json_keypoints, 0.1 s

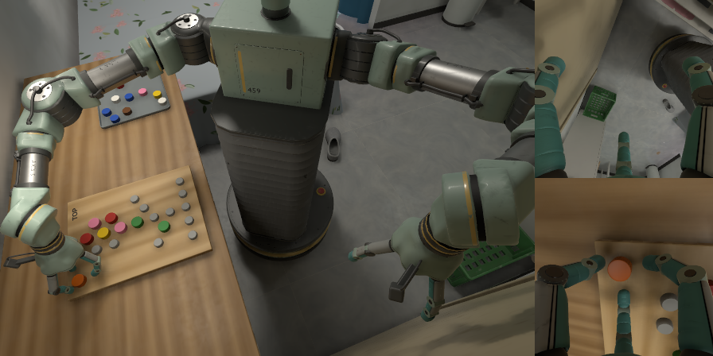R 624 -394 820, 24 -4 -97, -97 -6 -24, 54, tips 0 -34 147, 29 17 147, -31 18 147. L 496 330 1042, 0 0 -100, 0 -100 0, 142, tips 0 82 147, 71 -41 147, -71 -41 147. Base. Camera 683 151 1574, -50 -15 -85, -23 97 -4
{"right": {"points": [595.1, -389.3, 936.1, 659.7, -391.7, 828.5, 588.4, -396.0, 810.9], "thumb": [0.0, -34.4, 147.0], "index": [29.5, 17.3, 146.9], "middle": [-31.0, 17.8, 147.2]}, "left": {"points": [495.9, 329.5, 1161.8, 495.8, 248.5, 1041.7, 495.6, 410.6, 1041.8], "thumb": [0.0, 82.0, 146.6], "index": [71.1, -41.0, 146.5], "middle": [-71.1, -41.1, 146.5]}, "base": [0.0, 0.0, 0.000]}

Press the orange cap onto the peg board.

{"right": {"points": [601.7, -389.4, 941.8, 658.1, -392.0, 830.5, 591.2, -396.1, 817.6], "thumb": [0.0, -30.4, 146.0], "index": [25.5, 14.3, 145.9], "middle": [-26.0, 14.8, 146.2]}, "left": {"points": [495.9, 329.3, 1161.6, 495.7, 248.4, 1041.6, 495.5, 410.5, 1041.7]}}
